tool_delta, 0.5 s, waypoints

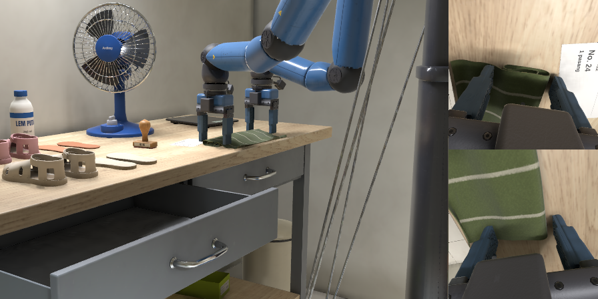R 117 250 1824, 1 100 0, -81 0 59, 72. L -24 253 1629, 0 100 0, -80 0 60, 73. Base. Camera 1124, 0 17 99, 100 -1 0

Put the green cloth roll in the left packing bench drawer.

R500500511498500500460 L500500509501500499460 B500499500
